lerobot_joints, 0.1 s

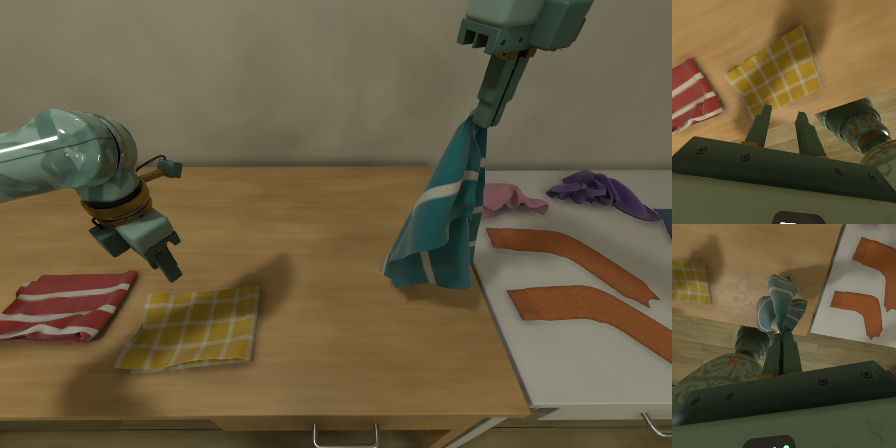R joints 121 34 -86 88 163 -138 86, 469 -177 1257, 0 0 -100, 41 -91 0, 2. L joints 94 60 -90 117 124 -109 58, 418 272 1032, 0 0 -100, -57 -82 0, 35. Torso joints 369. Base. Head 0 45. Camera 137 0 1408, 71 0 -71, 0 -100 0
{"right_j1.pos": 120.6, "right_j2.pos": 34.4, "right_j3.pos": -86.1, "right_j4.pos": 88.4, "right_j5.pos": 163.1, "right_j6.pos": -137.6, "right_j7.pos": 86.0, "right_grip.pos": 2, "left_j1.pos": 94.5, "left_j2.pos": 59.9, "left_j3.pos": -90.3, "left_j4.pos": 117.0, "left_j5.pos": 123.8, "left_j6.pos": -108.7, "left_j7.pos": 57.6, "left_grip.pos": 31, "t1.pos": 368.7, "forward.pos": 0.0, "left.pos": 0.0, "turn_left.pos": 0.0, "pan.pos": 0.0, "tilt.pos": 44.9}

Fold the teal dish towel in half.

{"right_j1.pos": 120.6, "right_j2.pos": 34.3, "right_j3.pos": -86.1, "right_j4.pos": 88.4, "right_j5.pos": 163.1, "right_j6.pos": -137.6, "right_j7.pos": 86.0, "right_grip.pos": 0, "left_j1.pos": 94.5, "left_j2.pos": 59.9, "left_j3.pos": -90.3, "left_j4.pos": 117.0, "left_j5.pos": 123.8, "left_j6.pos": -108.7, "left_j7.pos": 57.6, "left_grip.pos": 31, "t1.pos": 368.7, "forward.pos": 0.0, "left.pos": 0.0, "turn_left.pos": 0.0, "pan.pos": -0.1, "tilt.pos": 45.0}
